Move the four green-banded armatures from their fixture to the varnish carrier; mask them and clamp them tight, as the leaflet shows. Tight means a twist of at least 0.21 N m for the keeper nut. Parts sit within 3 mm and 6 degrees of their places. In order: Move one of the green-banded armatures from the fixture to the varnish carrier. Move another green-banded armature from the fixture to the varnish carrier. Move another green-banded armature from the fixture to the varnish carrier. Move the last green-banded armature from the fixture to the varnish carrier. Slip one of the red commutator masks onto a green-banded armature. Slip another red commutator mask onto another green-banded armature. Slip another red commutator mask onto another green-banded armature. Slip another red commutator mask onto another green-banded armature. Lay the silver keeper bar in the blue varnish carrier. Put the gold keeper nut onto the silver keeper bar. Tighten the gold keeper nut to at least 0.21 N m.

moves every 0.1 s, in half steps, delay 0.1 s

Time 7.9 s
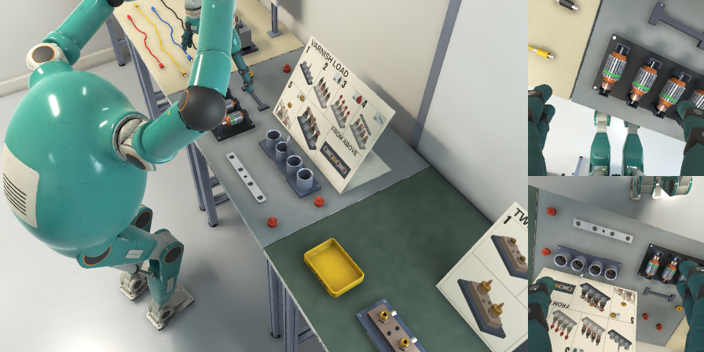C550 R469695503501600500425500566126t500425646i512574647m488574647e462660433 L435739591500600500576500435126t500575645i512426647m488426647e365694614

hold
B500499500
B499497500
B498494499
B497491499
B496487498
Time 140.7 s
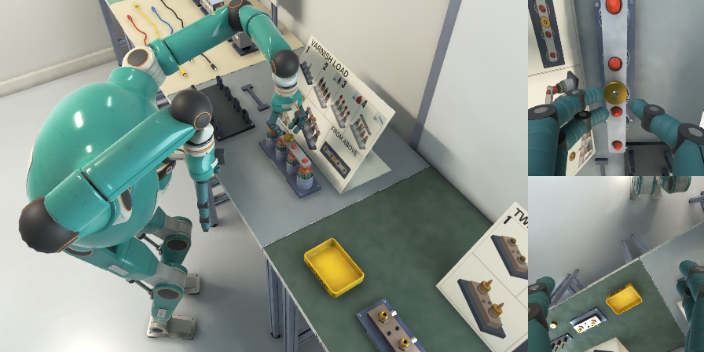C550 R463695404500600500500500600126t500425646i512574647m488574647e405660363 L505744505502600501408502460028t500525645i512478647m488484646e472693572

L445448501t500503500i500496500m500492500e482468513
L441456499t500509500i500490500m500487501
L443462499t500503501i500495500m500494501
L456472498t500507500i500491500m500490500
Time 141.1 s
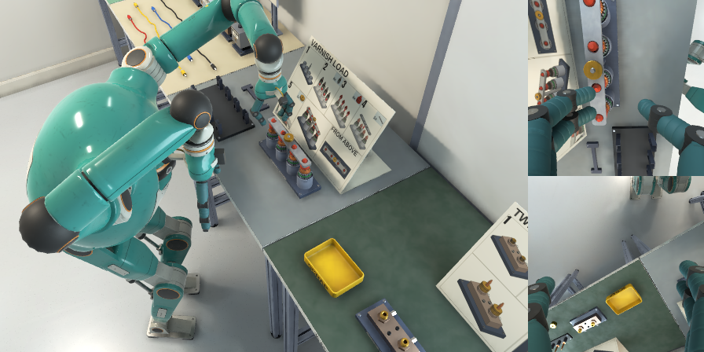C550 R463695404501600500500500600126t500425646i512574647m488574647e406660363 L494734505502600501408503460048t500534645i512469647m488469647e468686574

L473482498m500494500
L489492500
hold
hold
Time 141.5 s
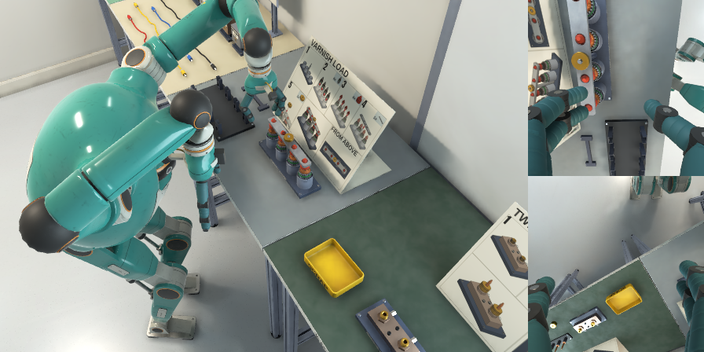C550 R463695404501600500500500600126t500425646i512574647m488574647e406660363 L489730505502600501408502460060t500539645i512462647m488463647e467683575

L500502500
hold
hold
L500500500
hold
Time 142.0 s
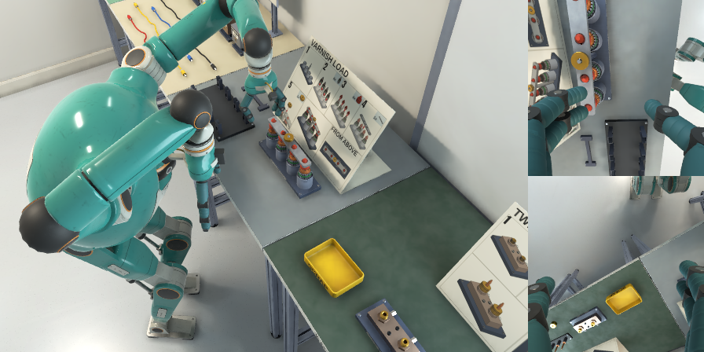C550 R463695404501600500500500600126t500425646i512574647m488574647e406660363 L489730505502600501408502460060t500539645i512462647m488462647e467683575

hold
hold
hold
hold
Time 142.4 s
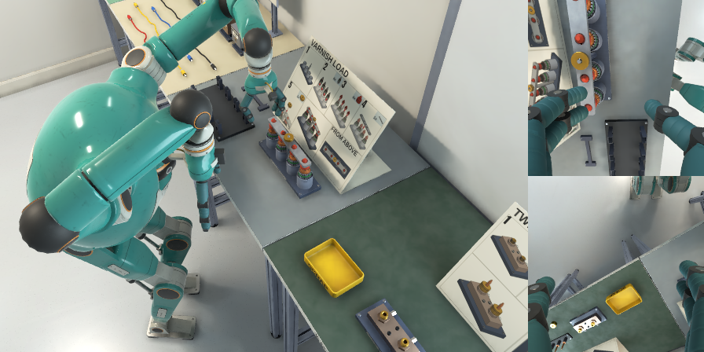C550 R463695404501600500500500600126t500425646i512574647m488574647e406660363 L489730505502600501408502460060t500539645i512462647m488462647e467683575

hold
hold
hold
hold
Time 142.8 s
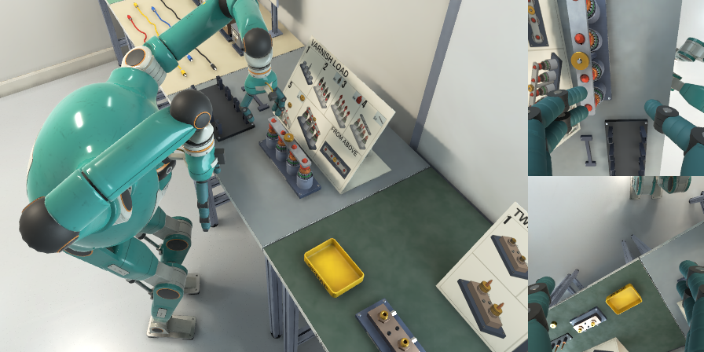C550 R463695404501600500500500600126t500425646i512574647m488574647e406660363 L489730505502600501408502460060t500539645i512462647m488462647e467683575

done
